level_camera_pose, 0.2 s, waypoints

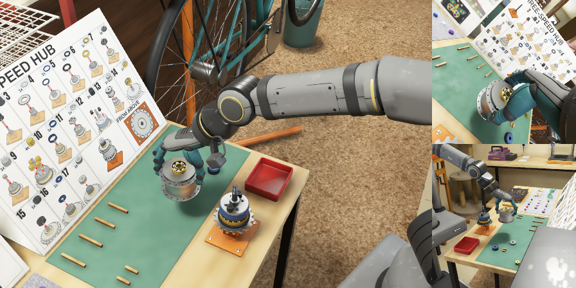R -61 614 585, -1 100 -3, -92 0 40, 62, tips 12 2 104, 21 80 106, 5 75 105. Camera 722, 0 68 74, 100 -1 0
R485653396499600497408500540062t500500500i500500500m500500500

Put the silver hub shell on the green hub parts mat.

R482665398500600500409500541048t501514500i499493501m500494499
